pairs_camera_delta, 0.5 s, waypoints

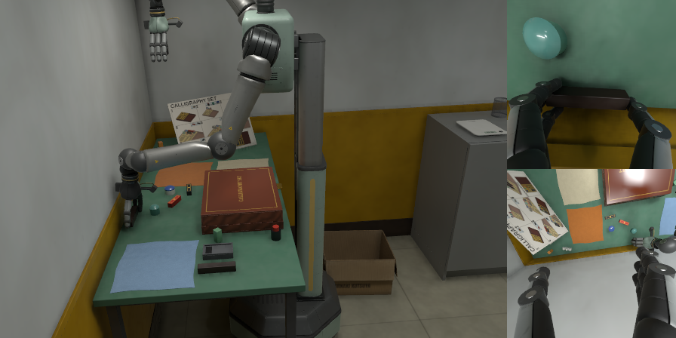R -368 -465 1726, 4 90 42, -1 43 -91, 126, tips 0 -75 145, 23 74 147, 0 74 147, -23 74 147. L -465 174 1616, -10 90 42, 4 43 -90, 115, tips 0 61 146, 23 -53 148, 0 -72 144, -23 -53 149. Base. Camera 858, -4 -90 -42

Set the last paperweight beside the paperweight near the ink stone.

R: position x=+0 y=+0 z=+0 | L: position x=+2 y=-17 z=-8 rotation rx=+0.0 ry=+0.0 rz=-0.1 grip=-13 thumb thumb_x=+0 thumb_y=+3 thumb_z=+0 index index_x=+0 index_y=-9 index_z=-1 middle middle_x=+0 middle_y=+13 middle_z=+3 ring ring_x=+0 ring_y=-10 ring_z=-1 | base forward=+0 left=+0 turn_left=+0.0
